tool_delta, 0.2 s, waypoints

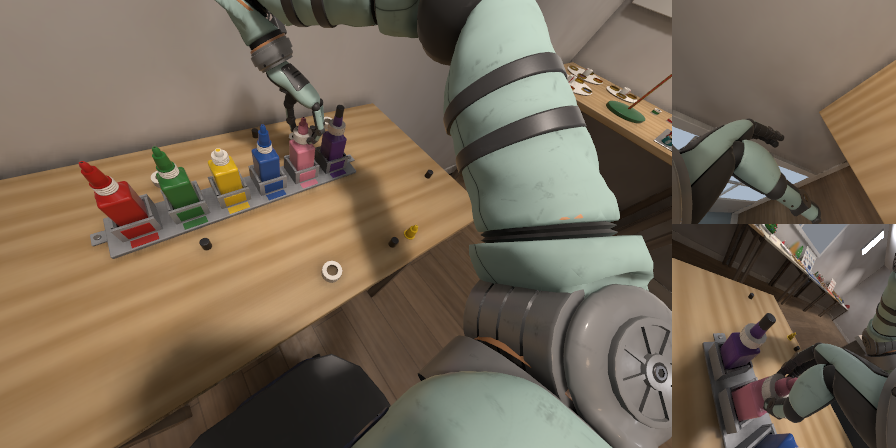R -16 287 398, 1 100 0, 88 0 -47, 29, tips 13 20 104, 18 61 105, 3 61 105. L -487 122 -45, 0 100 0, 77 0 -64, 81, tips 13 10 103, 18 -89 104, 3 -90 105. Base. Camera 406, 14 83 55, 99 -17 0

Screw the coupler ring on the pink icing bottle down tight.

R501501500500499552485t502517495i499489497m500494498 L500500500 B500500500
